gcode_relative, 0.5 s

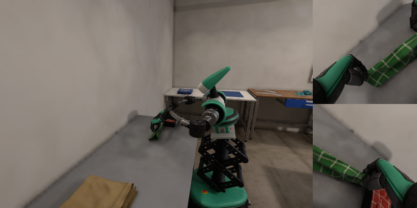R 532 64 86, 9 2 -100, 99 6 9, 0, tips 15 48 121, 21 59 125, 4 57 124, -12 53 122, -28 55 109. L 510 283 89, 10 1 -100, -99 -5 -10, 0, tips 16 -48 121, 17 -61 126, 4 -55 124, -13 -52 122, -27 -53 110. Base. Camera 23 1377 681, 38 -88 -29, -92 -40 -1

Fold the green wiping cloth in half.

T1 G91 G1 X-18.5 Y-0.6 Z0.4 A0.0 B-0.1 C0.5 S0.0
T2 G91 G1 X-19.9 Y-0.6 Z0.1
